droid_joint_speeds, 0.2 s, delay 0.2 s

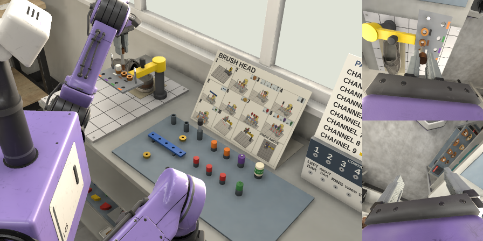R joints 150 52 57 121 -17 -109 93, 379 -188 334, 0 0 -100, 0 100 0, 94. L joints 153 29 -92 79 55 -89 60, 133 740 303, 0 0 -100, -72 -70 0, 18. Torso joints 748. Base. Camera 398 -591 1001, -3 79 -61, 100 3 0

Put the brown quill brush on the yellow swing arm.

[-0.01, -0.01, 0.00, -0.01, 0.00, 0.00, 0.00, 0.00, -0.01, 0.00, 0.01, 0.00, 0.00, 0.00, 0.01, 1.00, 0.000, 0.000, 0.000, 0.00]
